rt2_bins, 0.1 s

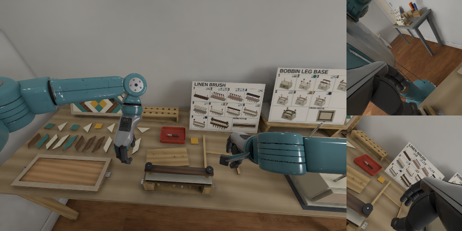R 387 -176 1014, 0 0 -100, 99 -11 0, 40, tips 15 19 124, 21 74 125, 4 75 125. L 390 168 1016, 1 0 -100, 100 -8 1, 40, tips 15 -19 124, 21 -74 125, 4 -74 125. Base. Camera 133 4 1423, 74 4 -67, 5 -100 0

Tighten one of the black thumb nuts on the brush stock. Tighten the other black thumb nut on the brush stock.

0 128 128 128 128 128 128 148 128 128 128 128 128 128 128 128 128 128 128 128 128 128 128 149 128 128 128 128 128 128 128 128 128 128 128 128
